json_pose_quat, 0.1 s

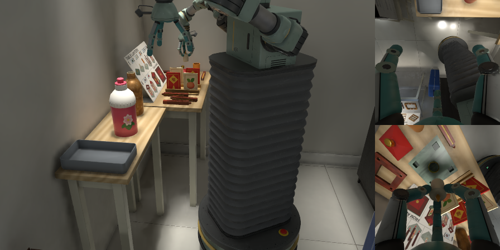R 36 -819 930, 0 1 -100, 18 98 1, 30, tips 0 -23 145, 21 11 146, -20 11 145. L 447 68 1203, 0 0 -100, 0 -100 0, 142, tips 0 82 147, 71 -41 147, -71 -41 147. Base. Camera 788 1144 1465, -32 -83 -45, -93 37 -2
{"right": {"position": [0.036, -0.819, 0.930], "rotation": [0.000, 0.088, 0.996, 0.005], "gripper": 0.030, "thumb": [0.000, -0.023, 0.145], "index": [0.021, 0.011, 0.146], "middle": [-0.020, 0.011, 0.145]}, "left": {"position": [0.447, 0.068, 1.203], "rotation": [0.000, -1.000, -0.001, 0.001], "gripper": 0.142, "thumb": [0.000, 0.082, 0.147], "index": [0.071, -0.041, 0.147], "middle": [-0.071, -0.041, 0.147]}, "base": [0.000, 0.000, 0.000]}

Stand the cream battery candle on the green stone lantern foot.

{"right": {"position": [0.020, -0.837, 0.880], "rotation": [-0.001, 0.088, 0.996, 0.001], "gripper": 0.015, "thumb": [0.000, -0.009, 0.139], "index": [0.001, 0.000, 0.136], "middle": [-0.001, 0.003, 0.136]}, "left": {"position": [0.448, 0.068, 1.203]}}
